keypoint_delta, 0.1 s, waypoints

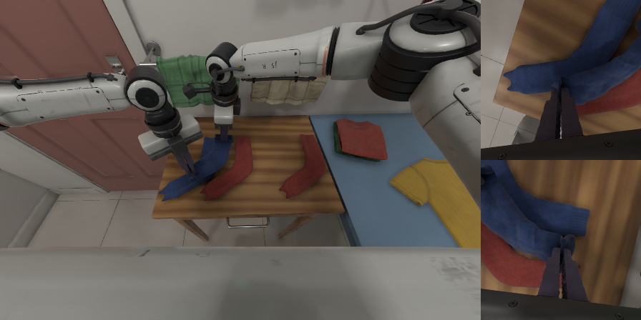R -57 423 389, -9 99 12, -3 -12 99, 5. L -153 424 247, 5 100 -7, 82 0 57, 4. Base. Head 0 56. Camera 1323, 0 83 56, 100 0 0

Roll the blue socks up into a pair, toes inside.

R471522503500500486500502495 L472522498495500498502500503 B500500500 E500499
